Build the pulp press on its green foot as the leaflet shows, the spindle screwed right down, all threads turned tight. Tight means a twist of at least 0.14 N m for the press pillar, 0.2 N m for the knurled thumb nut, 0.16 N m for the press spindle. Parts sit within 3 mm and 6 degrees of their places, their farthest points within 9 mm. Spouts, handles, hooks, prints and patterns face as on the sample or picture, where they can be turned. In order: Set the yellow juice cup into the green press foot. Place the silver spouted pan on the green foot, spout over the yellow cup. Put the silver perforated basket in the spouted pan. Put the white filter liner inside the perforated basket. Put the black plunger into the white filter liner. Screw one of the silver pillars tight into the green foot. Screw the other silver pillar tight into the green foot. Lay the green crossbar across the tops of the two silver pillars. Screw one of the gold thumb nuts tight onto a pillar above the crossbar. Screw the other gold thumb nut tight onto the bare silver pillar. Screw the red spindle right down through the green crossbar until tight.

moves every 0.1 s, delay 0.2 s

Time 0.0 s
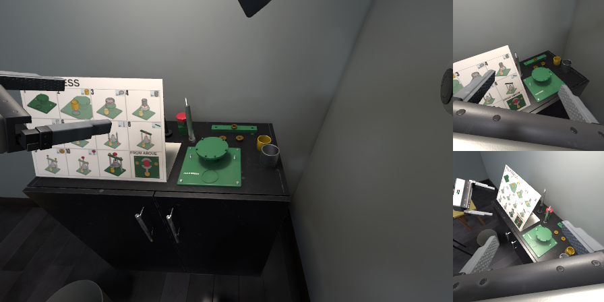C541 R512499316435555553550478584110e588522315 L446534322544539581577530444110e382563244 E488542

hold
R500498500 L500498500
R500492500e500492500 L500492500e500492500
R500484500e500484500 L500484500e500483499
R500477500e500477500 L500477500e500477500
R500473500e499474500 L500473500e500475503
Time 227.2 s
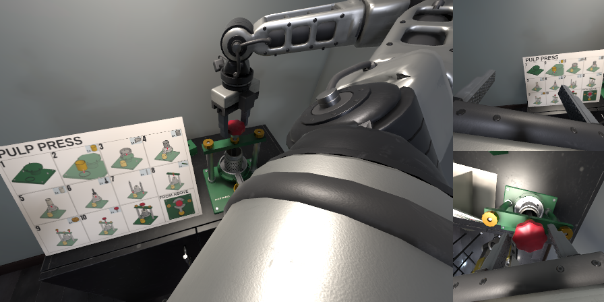C547 R507583353500600501567500575064e577516339 L399534258474539588594530514110e411562157 E443547

R500500500500444499500
R500500500500444500500e501504500
R500500500500445500500
R500500500500445500500
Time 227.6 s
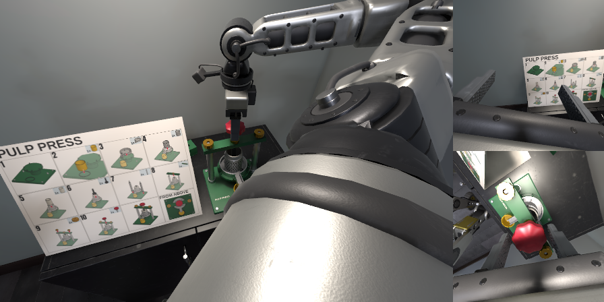C547 R507583353500600500491500600064e577516339 L399534258474539588594530514110e411562157 E443547

R500500500500444499500
R500500500500444500500
R500500500500444500500
R500500500500444500500
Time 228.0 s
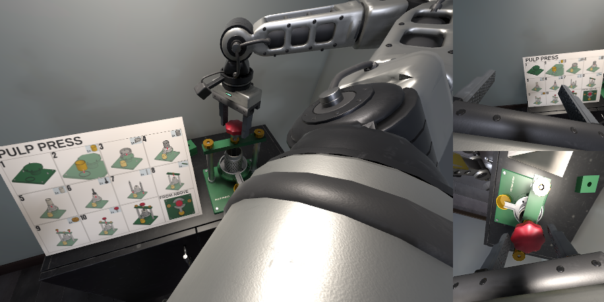C547 R507583353500600500421500561064e577517339 L399534258474539588594530514110e411562157 E443547

R500500500500444500500
R500500500500444500500
R500500500501444499500
R500500500501450499500e500504501
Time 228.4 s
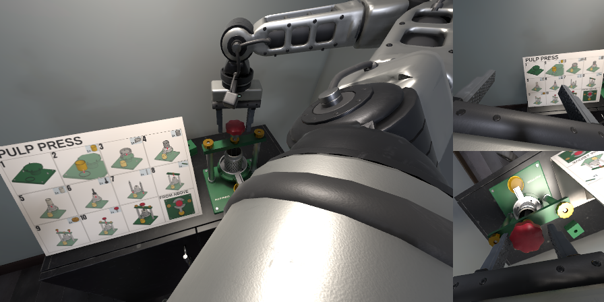C547 R507583353500600500401500483064e577517339 L399534258474539588594530514110e411562157 E443547

R500500500500469500500
hold
hold
R500500500500500500486
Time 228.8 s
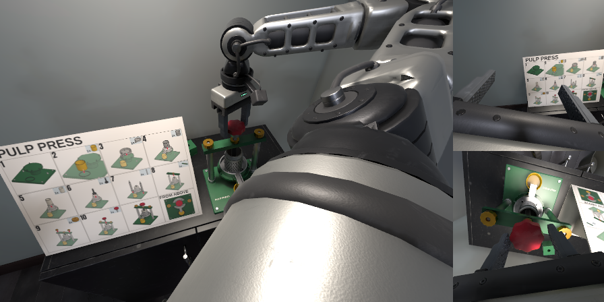C547 R507583353500600500427500432064e577518339 L399534258474539588594530514110e411562157 E443547

hold
hold
hold
R499500499500506500500
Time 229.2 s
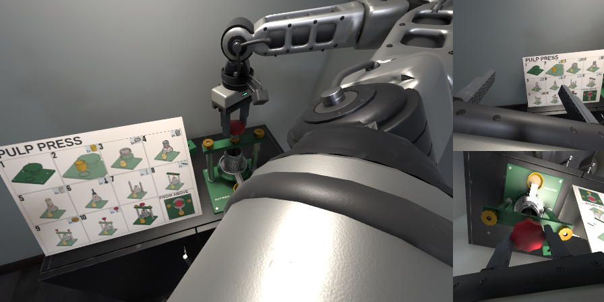C547 R507583353500600501427500432053e577517339 L399534258474539588594530514110e411562157 E443547

R499500499500526500500
R499500499500545501500
R499500499500554501500
R499500498499556501500
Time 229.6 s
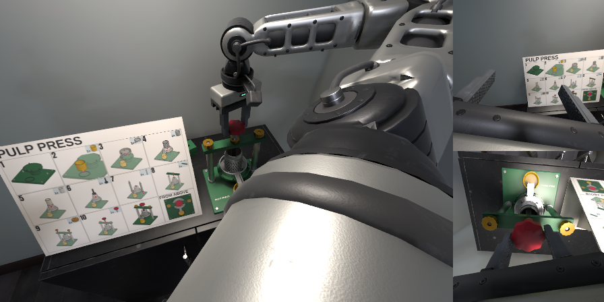C547 R507583353500600501413500452053e577517339 L399534258474539588594530514110e411562157 E443547

R498500498499557501500
R498500498500557501500
R498500498500557501500e499503501
R497500498500557501500
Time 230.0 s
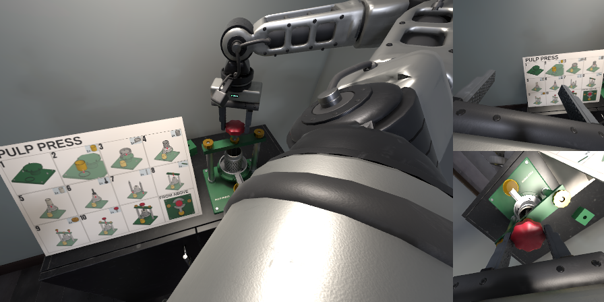C547 R507583353501600501405500530053e577517339 L399534258474539588594530514110e411562157 E443547

R497500499500557502500
R497500499500556502500
R497500499500556502500
R497500499501557502500
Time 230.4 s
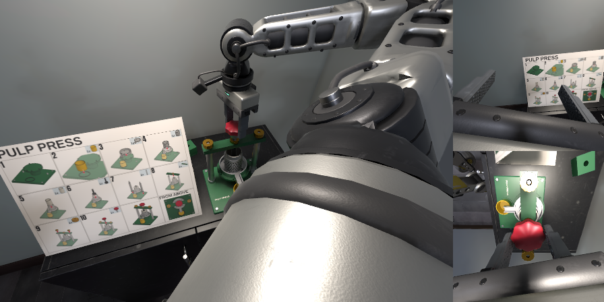C547 R507584353501600500449500586053e577517339 L399534258474539588594530514110e411562157 E443547

R497500499501557502500
R497500500501557501500
R497500500501557501500e499503501
R497500500501557501500
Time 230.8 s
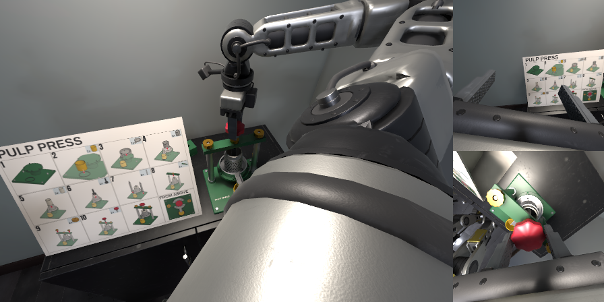C547 R507584353501600500528500596053e577516339 L399534258474539588594530514110e411562157 E443547

R497500500501557501500
R497500501501557501500
R497500501501556501500
R498500501501557501500
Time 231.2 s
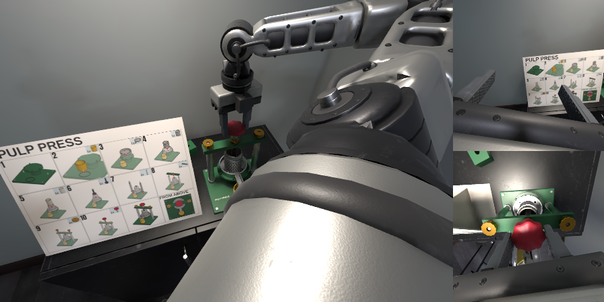C547 R507584352501600499594500535053e577517339 L399534258474539588594530514110e411562157 E443547

R498500501501557501500
R498500501501557500500
R498500501501557500500e500503501
R499500500501557501500
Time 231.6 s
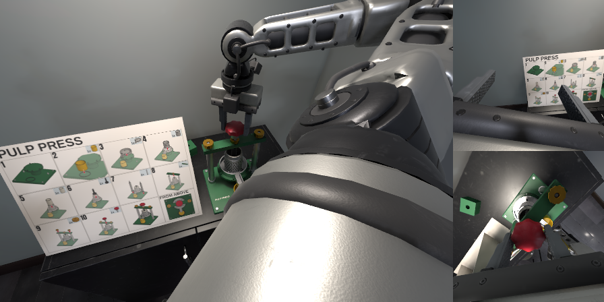C547 R507584353500600500589500455053e577516339 L399535258474539588594530514110e411562157 E443547

R499500500501557501500
R499500500500551501500
R499500500500531501500
hold
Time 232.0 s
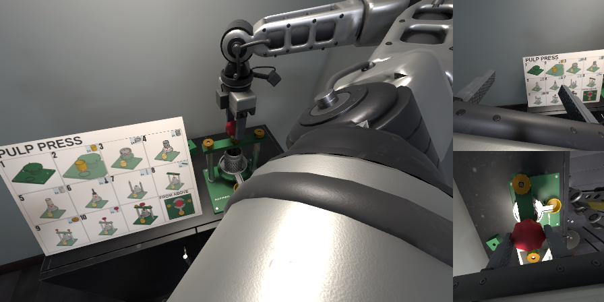C547 R507584353500600500528500404053e577516339 L399534258474539588594530514110e411562157 E443547

hold
R499500500500500500512
hold
hold
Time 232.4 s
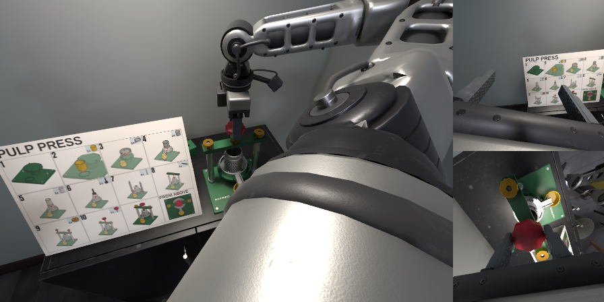C547 R507584353500600500510500400053e576515339 L399534258474539588594530514110e411562157 E443547

R501500500501485500500
R501500500501463500500
R500500500500449500500
R500500500500445500500
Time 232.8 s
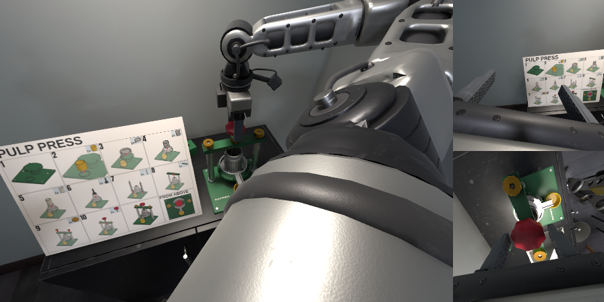C547 R507584353500600501525501403065e576516339 L399534258474539588594530514110e411562157 E443547

R500500500500444500500e501503500
R500500500500444499500
R499500500500444499500
R500500500500444500500
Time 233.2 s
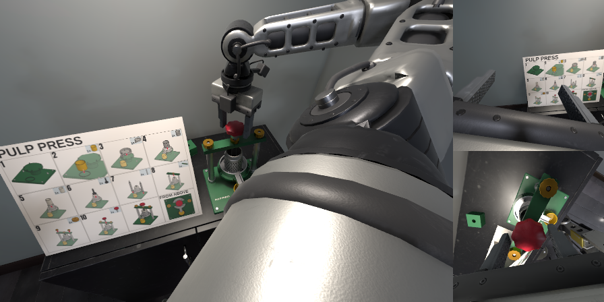C547 R507584353500600500587500451065e577516339 L399534258474539588594530514110e411562157 E443547

R500500500500444500500
R500500500501444500500
R500500500500444500500
R500500500500444500500
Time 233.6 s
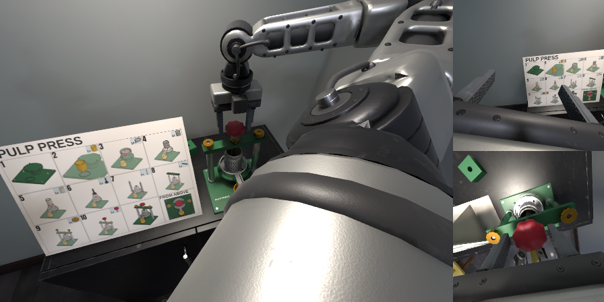C547 R507584353500600500595500531065e576516339 L399534258474539588594530514110e411562157 E443547

R500500500500444500500e501503500
R500500500500444500500
R500500500500444500500
R500500500501444500500
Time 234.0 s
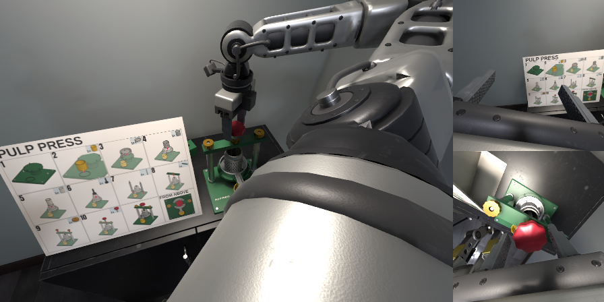C547 R507584352500600500542500591065e577517339 L399534258474539588594530514110e411562157 E443547

R500500500501444500500
R500500500500444499500
R500500501500444499500
R500500501500444500500
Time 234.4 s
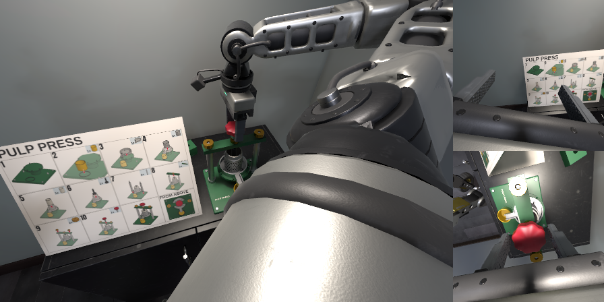C547 R507584353500600501462499592065e577517339 L399534258474539588594530514110e411562157 E443547

R500500500500444500500e501503500
R501500499500444500500
R500500500500444500500
R500500500500444499500
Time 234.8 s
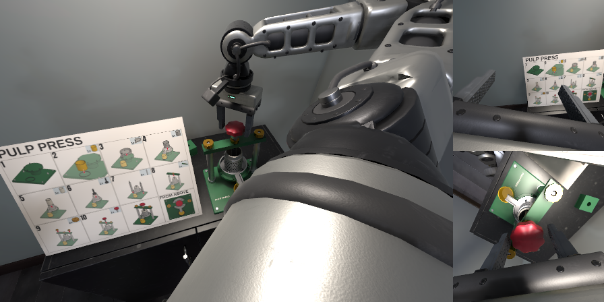C547 R507584353500600500406500534065e577517339 L399535258474539588594530514110e411562157 E443547

R500500500500444499500
R500500500500445500500
R500500500500459500500
R500500500500480500500
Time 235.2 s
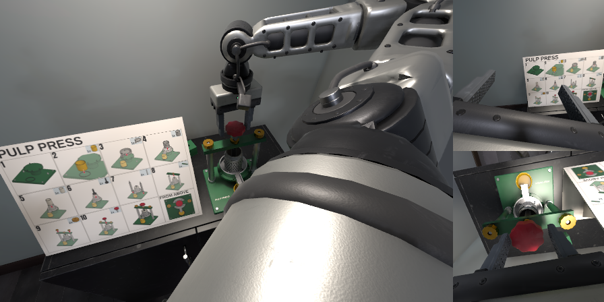C547 R507584353500600500407500464065e577517340 L399535258474539588594530514110e411562157 E443547

hold
R500500500500500500486
hold
hold
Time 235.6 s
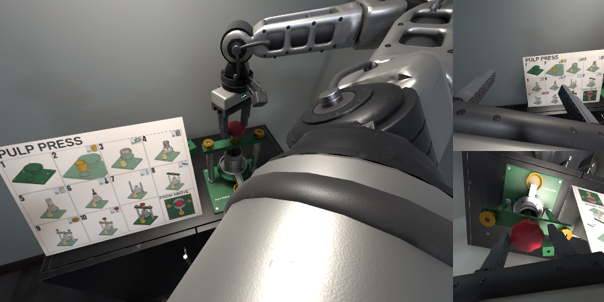C547 R507584353500600500427500432065e577517339 L399535258474539588594530514110e411562157 E443547

hold
hold
R499500499500514500500
R499500499500537501500
R499500499500552501500e500504500
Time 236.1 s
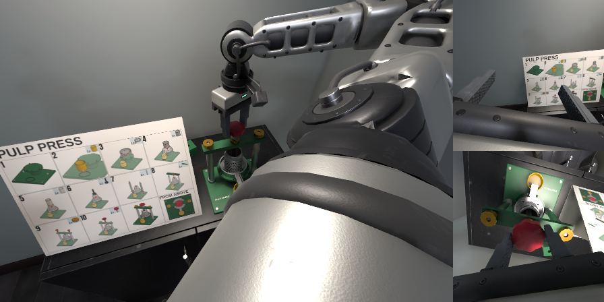C547 R507584353500600500427500432054e577517339 L399534258474539588594530514110e411562157 E443547

R498500499500556501500
R498500499500556501500
R498501499500556501500
R498501499500556501500
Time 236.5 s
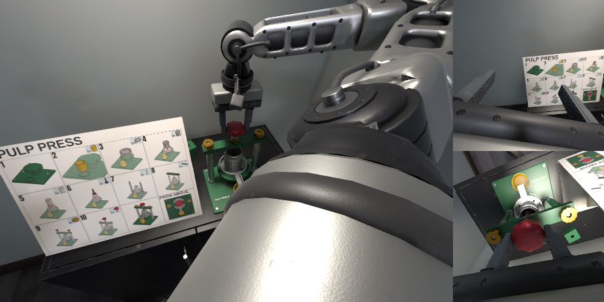C547 R507584353500600500400500490054e577518339 L399534258474539588594530514110e411562157 E443547

R498501499500557501500
R497501499500557501500
R497501499500556501500
R497501499501556501500
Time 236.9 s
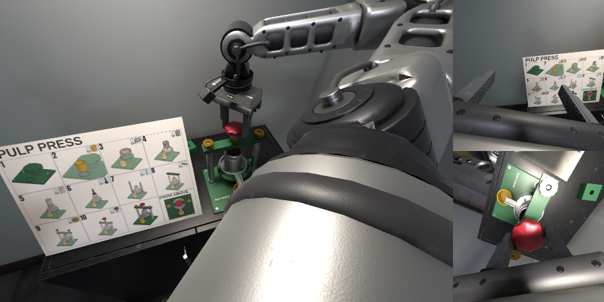C547 R507584353501600500425500566054e577517339 L399534258474539588594530514110e411562157 E443547

R497501499501557501500
R497501500501557502500
R497501500501556502500e502502499
R497501500501556501500
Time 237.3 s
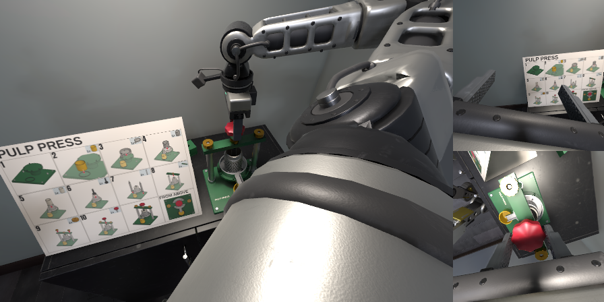C547 R507585353501600500498500600054e576517340 L399534258474539588594530514110e411562157 E443547

R497501500501556501500
R497501500501557501500
R497501500501557501500
R497501500501556501500
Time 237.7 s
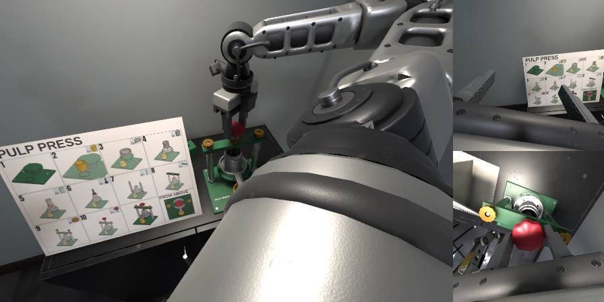C547 R507585353500600500572500570054e576517339 L399534258474539588594530514110e411562157 E443547

R498501501501556501500
R498501501500557501500
R498501501500557501500
R498501500500556501500
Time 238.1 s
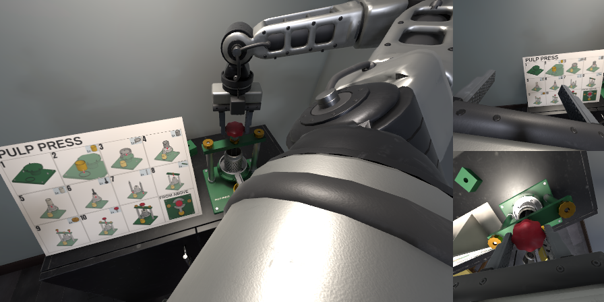C547 R507585353500600500600500505054e576516339 L399534258474539588594530514110e411562157 E443547

R498501500500556501500e501503500
R498501500500557501500
R499501500500557501500
R499501500500542501500
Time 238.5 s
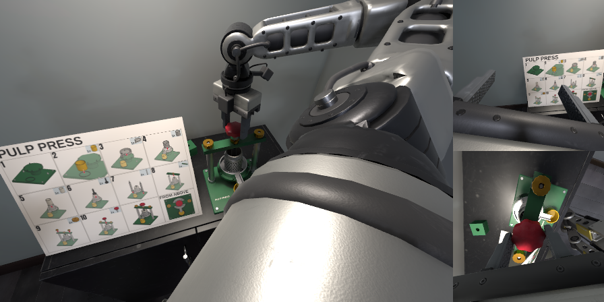C547 R507585353500600500564500423054e576516339 L399534258474539588594530514110e411562157 E443547

R499501500501520501500
hold
hold
R499500500500499500511
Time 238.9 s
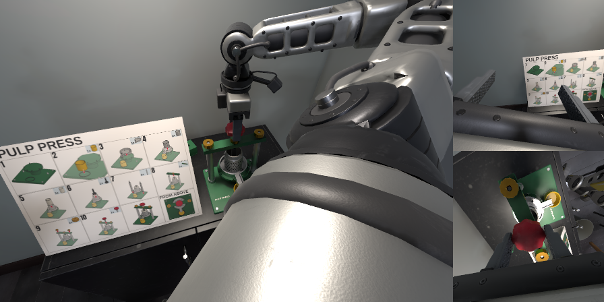C547 R507585353500600500510500401054e576516339 L399534258474539588594530514110e411562157 E443547

hold
hold
hold
hold
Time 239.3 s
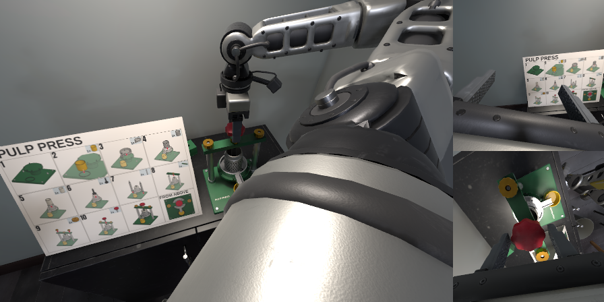C547 R507585353500600500510500401065e576516340 L399534258474539588594530514110e411562157 E443547

R500501500500486500500
R500500500500464500500
R500500500500449500500
R500500500501445500500
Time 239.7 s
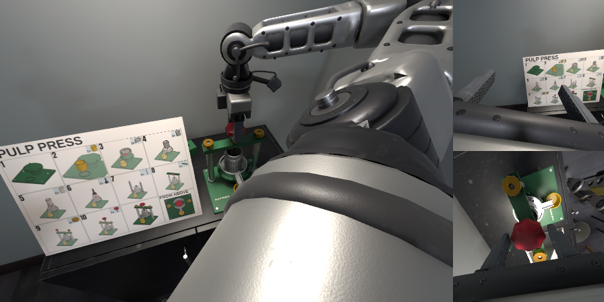C547 R507585353500600500518500402065e576516340 L399534258474539588594530514110e411562157 E443547

R500500500501444500500
R500500500500444500500
R500500500500444500500
R500500500500444500500e501503500
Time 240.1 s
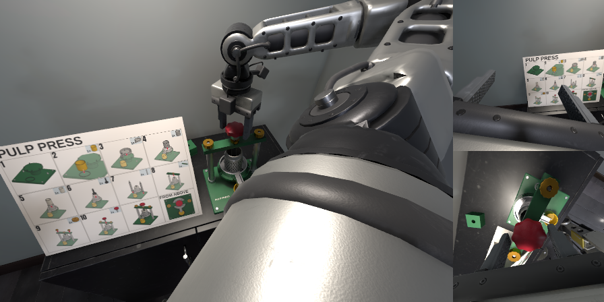C547 R507585353500600501587500451065e576516339 L399534258474539588594530514110e411562157 E443547

R500500500500444499500
R500500500501444499500
R500500500500444500500
R500500500500444500500
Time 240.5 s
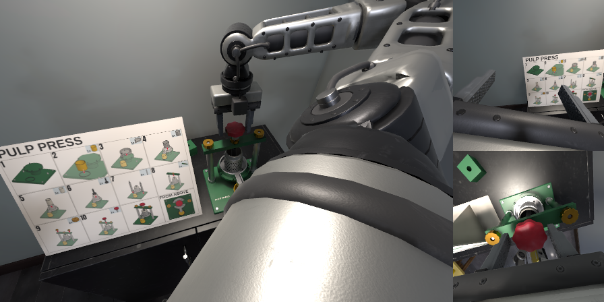C547 R507585353500600500595500531065e576517340 L399534258474539588594530514110e411562157 E443547

R500500501500444500500
R500500500500444500500
R500500500500444500500
R500500500500444500500e501504500
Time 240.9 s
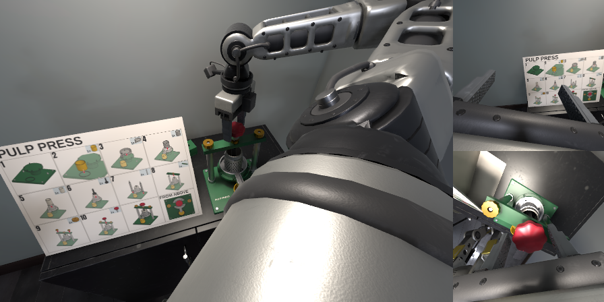C547 R507585353500600500551500586065e576516340 L399534258474539588594530514110e411562157 E443547

R500500500500444500500
R500500500501444500500
R500500500501444499500
R500500500500444499500
